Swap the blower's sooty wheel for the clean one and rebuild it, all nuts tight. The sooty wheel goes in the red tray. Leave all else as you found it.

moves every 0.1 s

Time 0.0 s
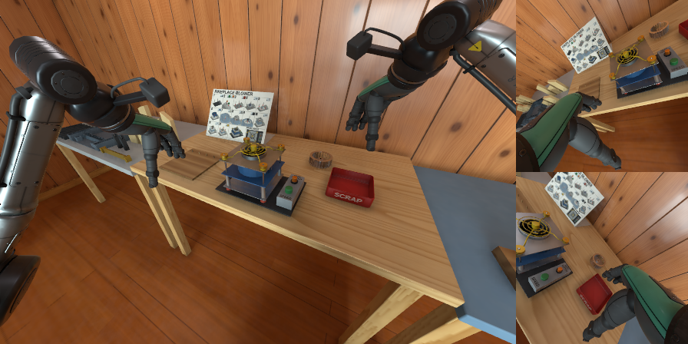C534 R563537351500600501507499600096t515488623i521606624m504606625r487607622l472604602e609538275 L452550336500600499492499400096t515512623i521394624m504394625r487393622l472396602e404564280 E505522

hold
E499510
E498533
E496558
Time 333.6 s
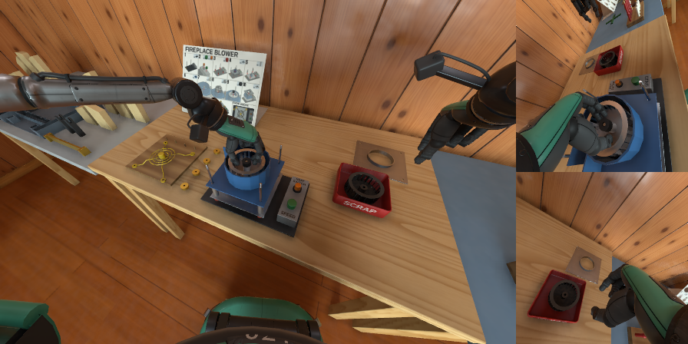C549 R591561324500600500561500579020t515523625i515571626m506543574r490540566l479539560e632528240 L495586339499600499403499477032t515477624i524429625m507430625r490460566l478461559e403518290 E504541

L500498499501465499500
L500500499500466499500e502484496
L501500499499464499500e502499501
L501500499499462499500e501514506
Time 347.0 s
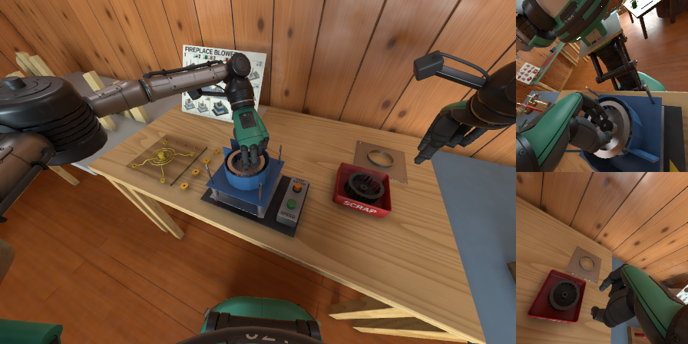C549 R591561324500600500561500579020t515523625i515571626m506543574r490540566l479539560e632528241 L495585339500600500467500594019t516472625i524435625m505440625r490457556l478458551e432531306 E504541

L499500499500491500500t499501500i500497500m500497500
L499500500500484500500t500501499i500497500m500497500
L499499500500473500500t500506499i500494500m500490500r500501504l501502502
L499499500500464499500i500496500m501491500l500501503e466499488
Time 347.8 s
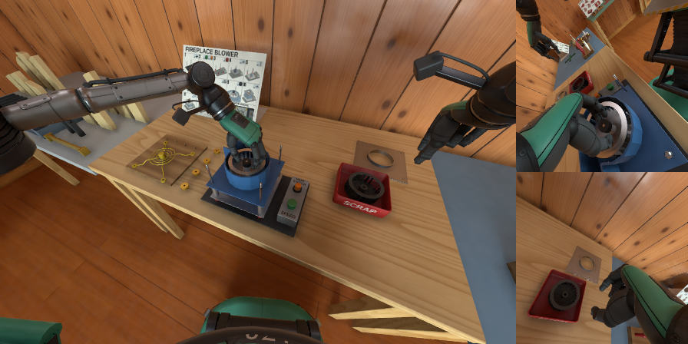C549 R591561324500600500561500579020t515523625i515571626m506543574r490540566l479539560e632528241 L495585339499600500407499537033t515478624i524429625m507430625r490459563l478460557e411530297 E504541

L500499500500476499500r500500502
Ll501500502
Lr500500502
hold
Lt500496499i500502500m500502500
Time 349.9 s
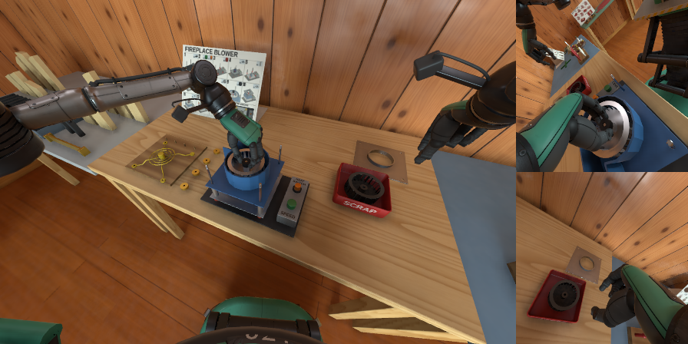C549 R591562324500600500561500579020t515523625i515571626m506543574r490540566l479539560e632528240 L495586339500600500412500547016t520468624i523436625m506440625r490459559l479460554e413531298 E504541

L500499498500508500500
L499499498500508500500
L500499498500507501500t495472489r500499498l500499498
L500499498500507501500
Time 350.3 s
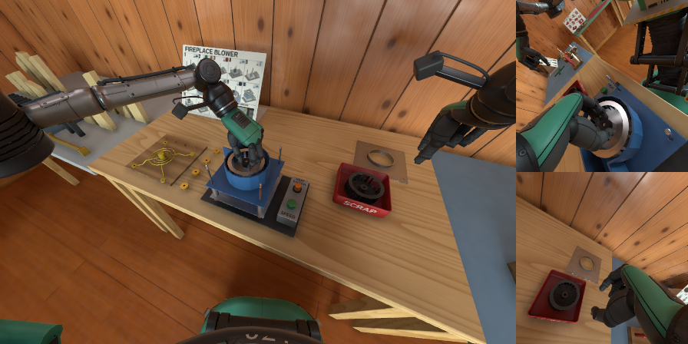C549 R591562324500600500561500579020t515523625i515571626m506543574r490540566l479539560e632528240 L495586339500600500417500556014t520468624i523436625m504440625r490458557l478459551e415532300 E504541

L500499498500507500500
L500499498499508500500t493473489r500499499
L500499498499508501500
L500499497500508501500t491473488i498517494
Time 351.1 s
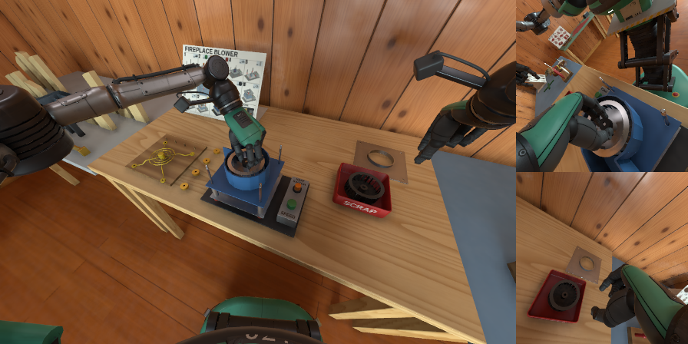C549 R591562324500600500561500579020t515523625i515571626m506543574r490540566l479539560e632528240 L495586339501600500429500571014t521467624i523435625m505441625r490457556l478458551e420532302 E504541

L499499497499505501500t487473488i498517494
hold
L499499496
Le500496500
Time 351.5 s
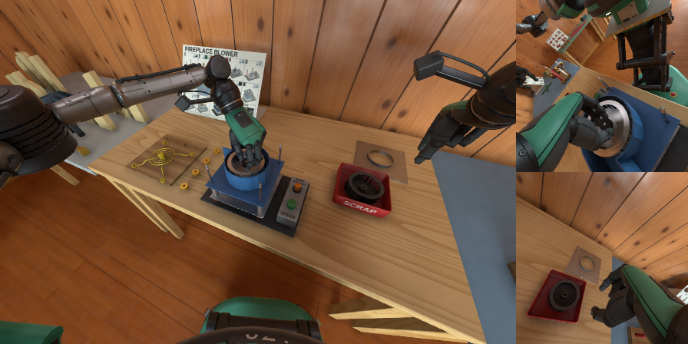C549 R591562324500600500561500579020t515523625i515571626m506543574r490540566l479539560e632528240 L495586339501600500431500573014t521468624i524435625m505441625r490457556l478458551e421533302 E504541

hold
hold
L499499496500504501500
L499499496500507501500
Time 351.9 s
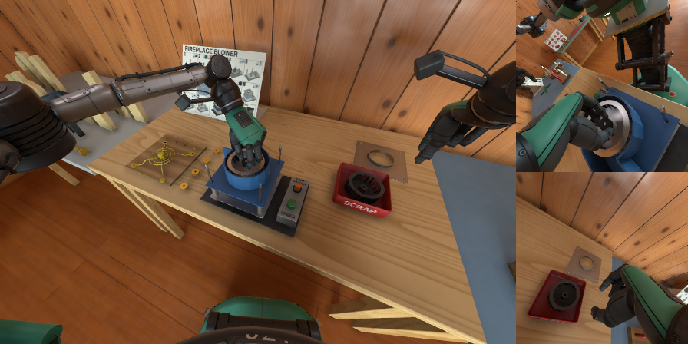C549 R591561324500600500561500579020t515523625i515571626m506543574r490540566l479539560e632528240 L495585339500600500433500574014t521468624i524435625m505441624r490457556l478458551e422532302 E504541

L499499496500509501500
L499499496500509500500
L498499496499509501500t487472487m501508496
L496499497500508501500t512478491i498516495m500509495
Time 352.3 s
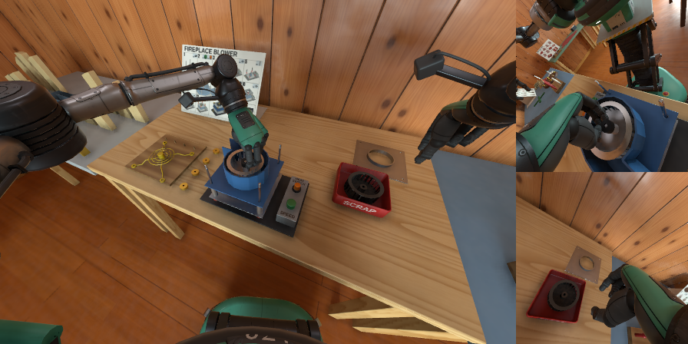C549 R591561324500600500561500579020t515523625i515571626m506543574r490540566l479539560e631528240 L495585338500600499443501582000t503450616i523441624m506444623r490457556l478458551e424532304 E504541

L495499499500507501500t515486496m499509496
L495500502500506501500t513492498
L495502503500504501500t512491497i498512496m499512495
Lt512491497
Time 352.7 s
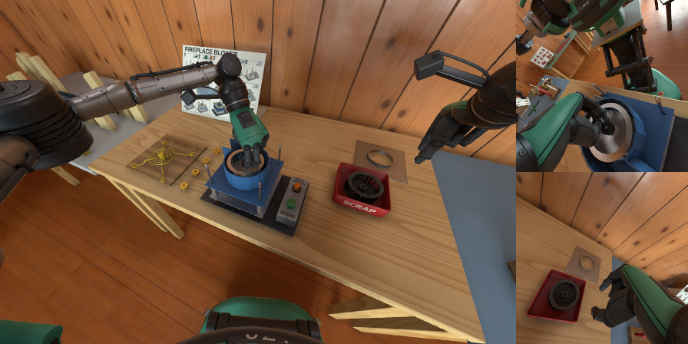C549 R591561324500600500561500579020t515523625i515571626m506543574r490540566l479539560e631528241 L496585338501600500449501586000t506447616i523442625m507442625r490457556l478458551e427532305 E504541

Li498513495m499514493
Lt512490496i498514495m498514493
L495502503m498515493
Rt500496501i500505501m500500505 Li497514495
Rt500486502i502516502m499503521 Lt511489496
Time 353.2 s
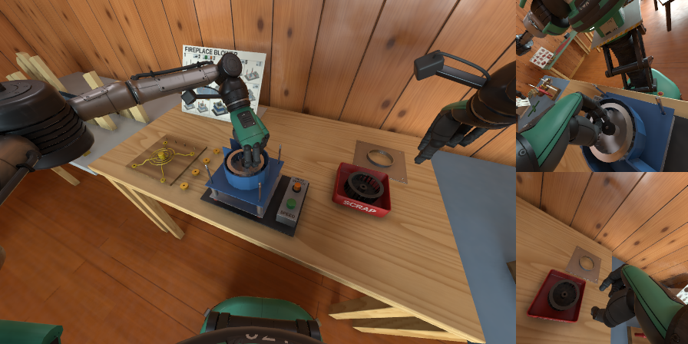C549 R591561324500600500561500579021t515522625i515572626m506543575r490540566l479539560e631528241 L496585338501600500449501586000t506447617i524443625m507443626r490457556l478458551e427532305 E504541

Rt500474500i505527500m498523542
Rt500471498i504525498m500555544 Li497514494m499515492
Rt500478497i506518497m501553528 Lt512488495i497515494m499516492
Rm502540508
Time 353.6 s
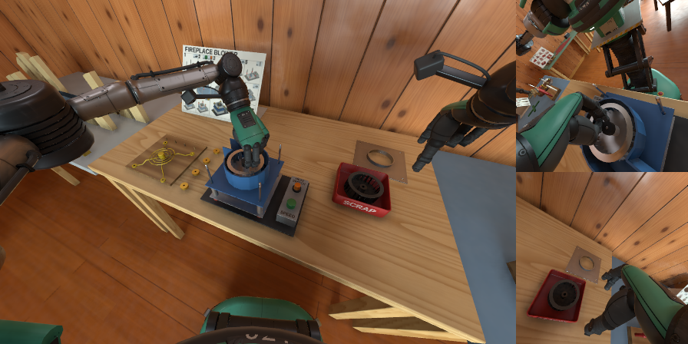C549 R591561324500600500561500579089t515492624i520602625m505589625r490540566l479539560e631528241 L496585338501600500449501586000t506447617i524443625m509443626r490457556l478458551e427532305 E504541

Ri503504499m501517500
Lt511488495
R499500501
R502503506 L494501503t510498500i498508497m496510495r500501502l500501501
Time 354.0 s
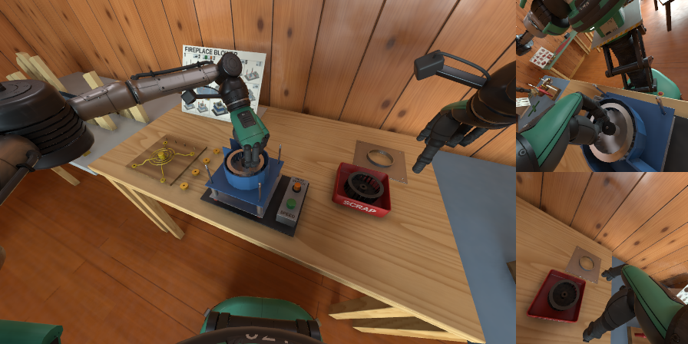C549 R591561324500600500561500579096t515488623i523606624m506606625r490540566l479539560e631528241 L496585338501600500449501586000t506447618i524443625m510443626r490457556l478458551e427532305 E504541

R505506512500498500500 L494500503t508517505i499495500m497497498r500502507l501502505
R508510518500497500500 Lt505531506i500486500m497486499r500502506l501502508
R511513522500496499500 Lt506534507i501484500m499485499
R515517528500495499500 Lt509535506i500488500m499488500r500500502
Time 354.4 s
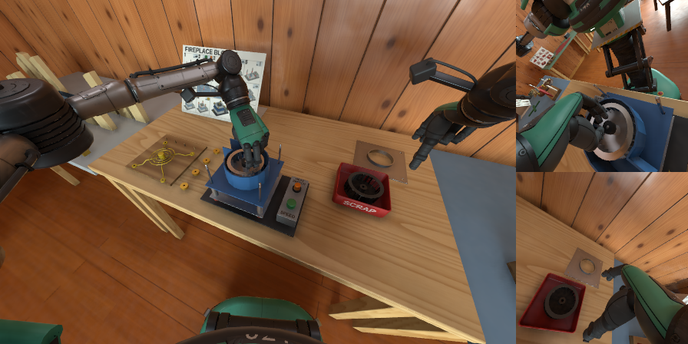C549 R595566331500600500558500581096t515487623i523606624m506606625r490540566l479539560e631528243 L495584339500600500450500586019t507465621i524431625m507431625r490459562l479461558e427532305 E504541

R518520534500494500500 L497503501t512527502i499495500r500500502l500500502
R522522538500494500500 L500495500500498500500t506507500i499500500r500500502
R525524540501493500500 L501487500500496500500t501496500r500500502
R525525541501492500500e494501519 L500479500500494500500t498492500r500500502e495488498
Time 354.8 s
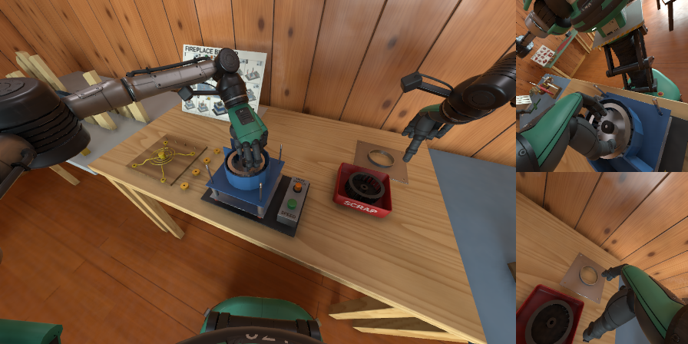C549 R604575347500600499550501586096t515487623i523606624m506606625r490540566l479539560e630530249 L495582339500600500447500585044t517486624i524427625m506426625r490459564l479461560e426531304 E504541

R524525540501493500500 L499472500500492500500
R523523539502493500500 L496465501500489500500t499497500
R522524537502494499500 L490463503500483500500
R519523533501494499500 L477469509500472499500e468487485
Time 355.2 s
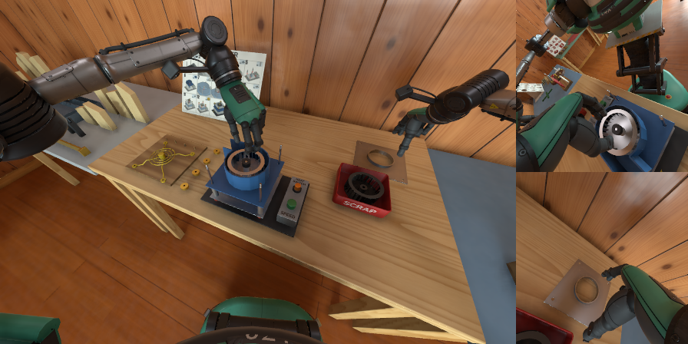C549 R614586364500600499541501591096t515487623i523606624m506606625r490540566l479539560e626532259 L493568340500600500433500574038t516480624i524427625m506426625r490460566l479461560e421525302 E504541

R516522529501495500500 L464479516500462499500e457490477
R513522523501496500500 L455488520500457499500e454496472
R509522516 L453495520500457499500e456499468
R505522508501499499500 L453498520500457499500e461500467
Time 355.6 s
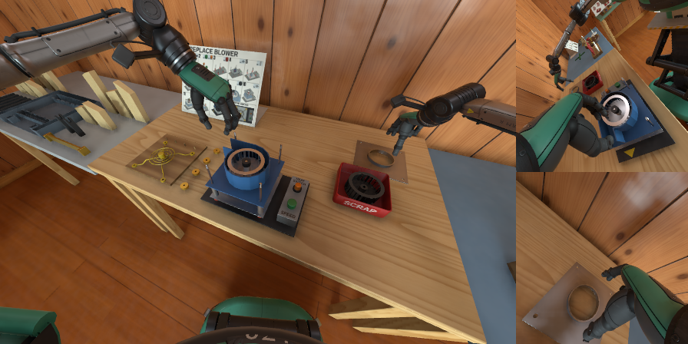C549 R620596374500600499536501593096t515487623i523606624m506606625r490540566l479539560e621535268 L476562347500600500403500522038t515480624i524427625m506426625r490460566l479461560e403522291 E504541

R502519503 L453498521500457500500e468499469
R501516499501500500500 L453500521500457500500e472500469
R499511500 L454499521500457499500e477501472
R499506500 L455500520500458499500e482500476
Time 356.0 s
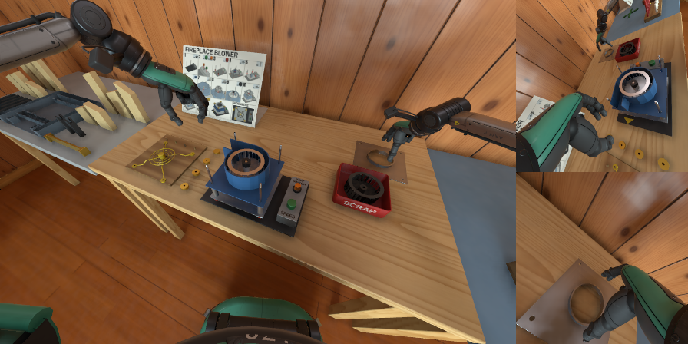C549 R621603375500600500535500594096t515487623i523606624m506606625r490540566l479539560e620537269 L458563355500600500406500466038t515480624i524427625m506426625r490460566l479461560e390523278 E504541

L457500519500460500500
L461500517500464500500
L465500515500468500500
L469500514500471500500
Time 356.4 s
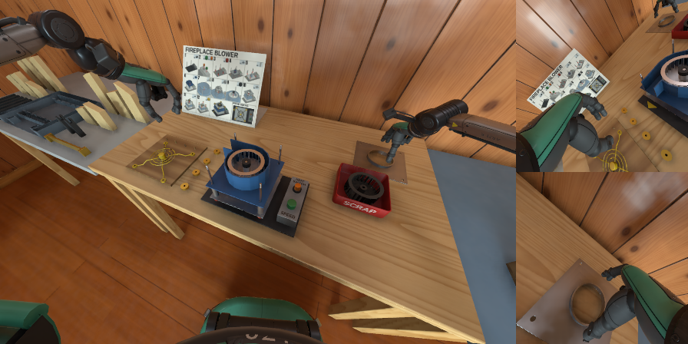C549 R620604375500600500535500594096t515487623i523606624m506606625r490540566l479539560e620538269 L438563364501600500444500417038t515480624i524427625m506426625r490460566l479461560e386523271 E504541

L473501512500475501500
L478501510500479501500
L482500508500483501500
L487500506500487501500
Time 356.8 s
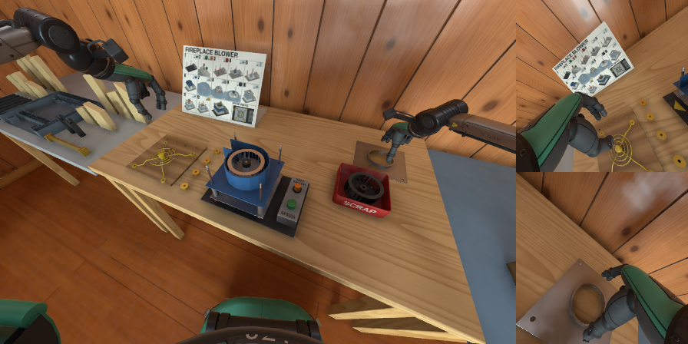C549 R620604375500600500535500594096t515487623i523606624m506606625r490540566l479539560e620538269 L428563369501600500474500403038t515480624i524427625m506426625r490460566l479461560e385523269 E504541

L491500505501491501500
L495499503500495500500
hold
hold
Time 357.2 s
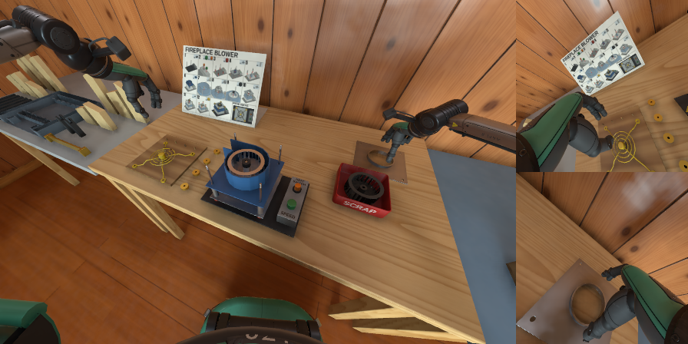C549 R620604375500600500535500594096t515487623i523606624m506606625r490540566l479539560e620538269 L425563370500600500483500401038t515480624i524427625m506426625r490460566l479461560e385523270 E504541

L500500499
R500501499
R500508499
R500515500
R500519500
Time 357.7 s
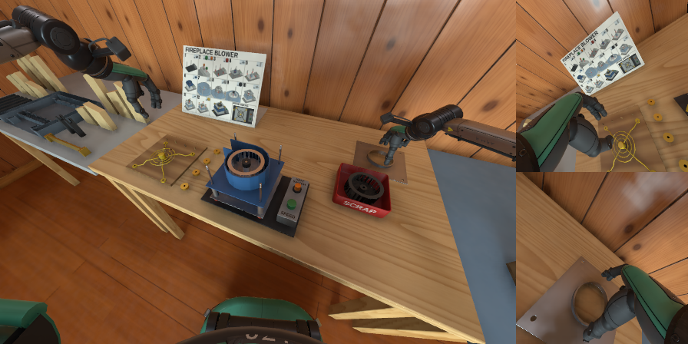C549 R620608375500600500535500594096t515487623i523606624m506606625r490540566l479539560e620539270 L425563370500600500483500402038t515480624i524427625m506426625r490460566l479461560e385523270 E504541

R500519500
R500515499
R500510499
R500505500
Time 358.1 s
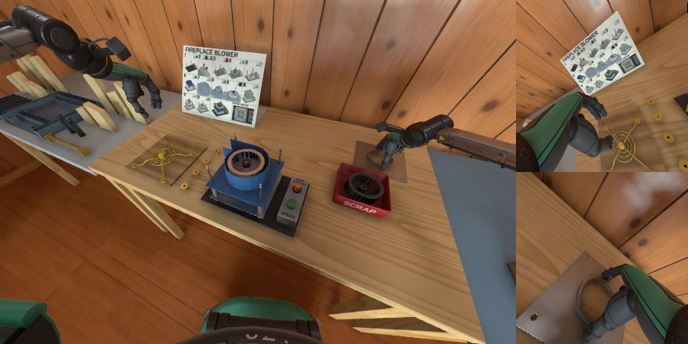C549 R620614375500600500535500594096t515487623i523606624m506606625r490540566l479539560e619541271 L425563370500600500483500402038t515480624i524427625m506426625r490460566l479461560e385523270 E504541

hold
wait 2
R500499499t500510501i500495501m500495500
R500499499500499500500
Rt500508501i500494501m500495500
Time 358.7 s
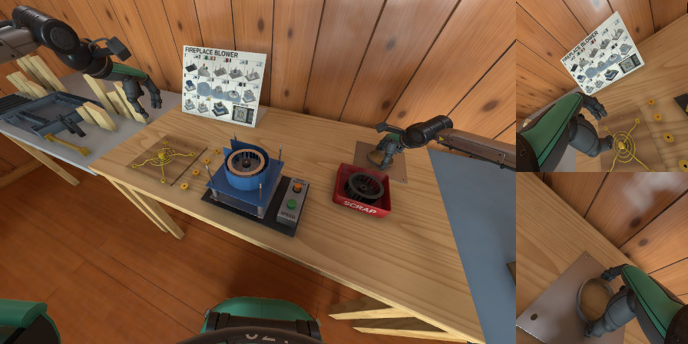C549 R620614375500600500535500594095t515493624i523603625m506603625r490540566l479539560e619541271 L425563370500600500483500402038t515480624i524427625m506426625r490460566l479461560e385523270 E504541

R500500499500500500500t500504500i500494500m500495500
Rt500501501m500495500
Ri501500500m500495500
Rt500508501i500497501m500498500r500500499
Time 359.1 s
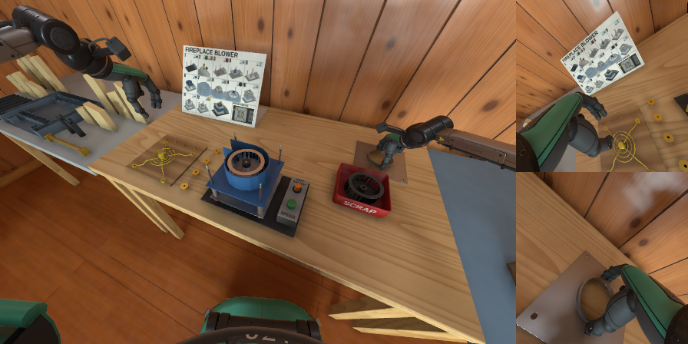C549 R621614375500600500535500594087t515496624i524598625m506598625r490540566l479539560e619541270 L425563370500600500483500402038t515480624i524427625m506426625r490460566l479461560e385523269 E504541

Rt501521501i500492502m500493501r500500497l500500498
Rt501531499i499486501m500487500l501500497
R500499500t502533499i499484502m500485500r500500497
R500495501m500484499r500500497l501501497
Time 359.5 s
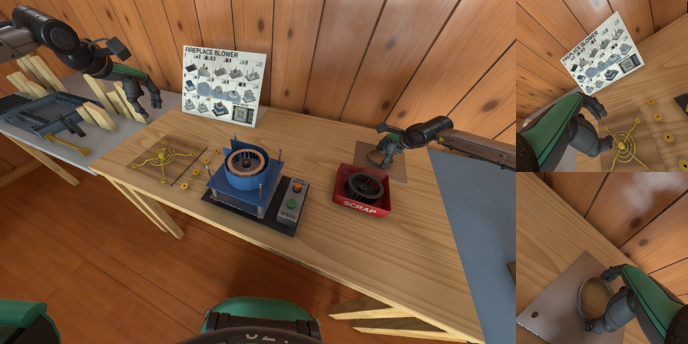C549 R620614375500600500535500594083t515500625i524598625m506598625r490540563l479539557e619541270 L425563370500600500483500402038t515480624i524427625m506426625r490460566l479461560e385523270 E504541

R500491501t502530499i499483502r500500497
R500488500r500500497l500500498
R500487499r500500497l500500498
R499490500
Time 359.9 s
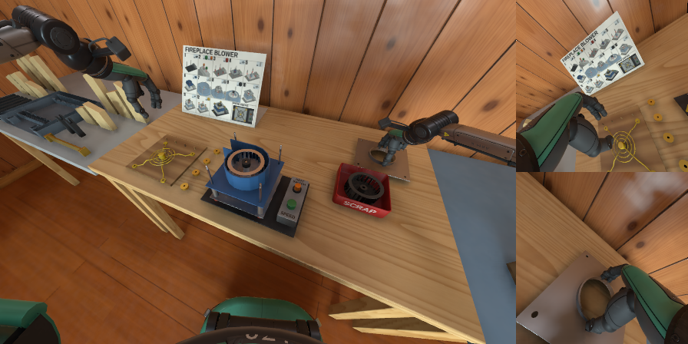C549 R620610375500600500535500594083t515500625i524598626m506598625r490540559l479540554e619540270 L425563370500600500483500402038t515480624i524427625m506426625r490460566l479461560e385523270 E504541

R499495500r500501497l500501498
R500498500
hold
R500497500r499501499l500501498
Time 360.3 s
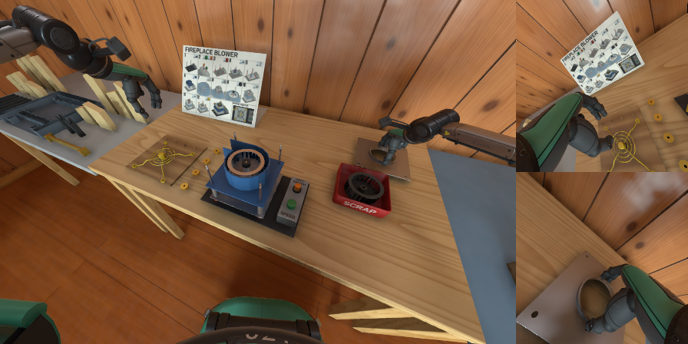C549 R620610375500600500535500594083t515500625i524598626m506598625r490541557l479541552e619540270 L425563370500600500483500402038t515480624i524427625m506426625r490460566l479461560e385523269 E504541

R500491499
R499484499
R500476500i498483501r500502499
R499469500
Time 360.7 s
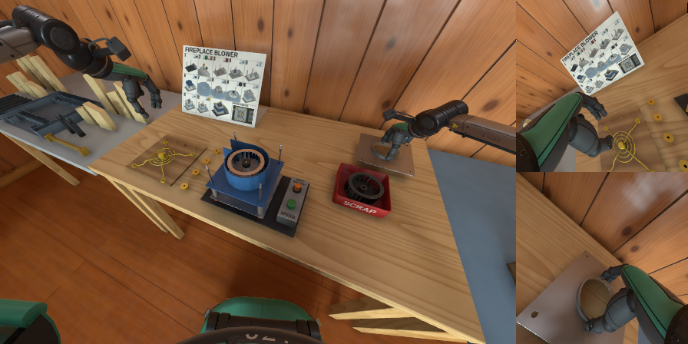C549 R620602375500600500535500594083t515500625i524597626m506598625r490543556l478542551e620538269 L425563370500600500483500402038t515480624i524427625m506426625r490460566l479461560e385523269 E504541

R495461499
R489456497
R479455494
R469458491e503484496
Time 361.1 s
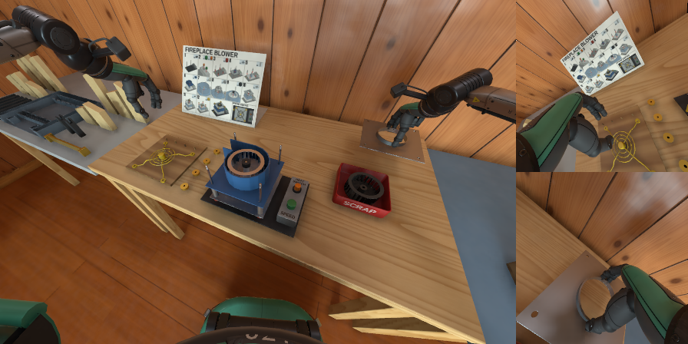C549 R614585373500600500535500594083t515500625i524597625m506598625r490543556l478542551e622533266 L425563370500600500483500402038t515480624i524427625m506426625r490460566l479461560e385523269 E504541

R460464489e501489499 Le500496499
R454471487e500489499
R450477486 L500499500501500500500
R449480486
